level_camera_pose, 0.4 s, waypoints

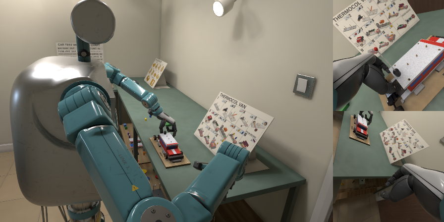R 206 487 573, 0 100 0, 44 0 90, 8, tips 16 30 124, 15 63 125, 7 44 75. L 30 557 1103, 1 99 -17, -99 -2 -15, 25, tips 15 -19 124, 15 -74 125, 6 -44 74. Base. Camera 600, 1 35 94, 100 -4 0
R552622393500600500544500590008t500500500i500500500m500500500 L507639526501599483401498485025t500500500i500500500m500500500 B500500500

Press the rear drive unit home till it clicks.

Ri500501500 L507641526501599483401498485024t500499500
